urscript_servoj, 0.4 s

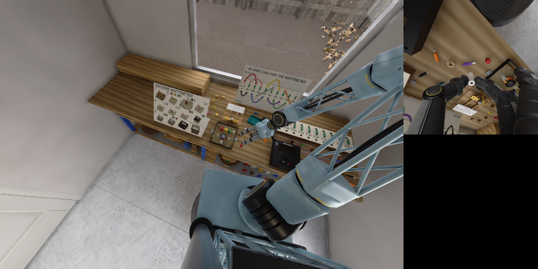R joints 43 30 34 141 -49 8 -81, 496 -52 892, 16 13 -98, -43 90 5, 10, tips 0 -16 176, 30 101 173, 0 17 178, -30 100 174. Torso joints 529. Base. Camera 6 216 1663, 48 10 -87, 20 -98 0
servoj([0.7502, 0.5191, 0.5871, 2.4693, -0.8556, 0.1467, -1.4148])
rq_move(239)
set_thumb([0.000, -0.016, 0.176])
set_index([0.030, 0.101, 0.173])
set_middle([0.000, 0.017, 0.178])
set_ring([-0.030, 0.100, 0.174])
set_torso([0.529])
set_base([0.000, 0.000, 0.0000])

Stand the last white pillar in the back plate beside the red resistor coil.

servoj([0.6532, 0.6032, 0.7423, 2.3804, -0.8691, 0.2699, -1.5045])
rq_move(255)
set_thumb([0.000, -0.010, 0.174])
set_index([0.030, 0.101, 0.174])
set_middle([0.000, 0.008, 0.175])
set_ring([-0.030, 0.100, 0.173])
set_base([0.000, 0.000, 0.0002])
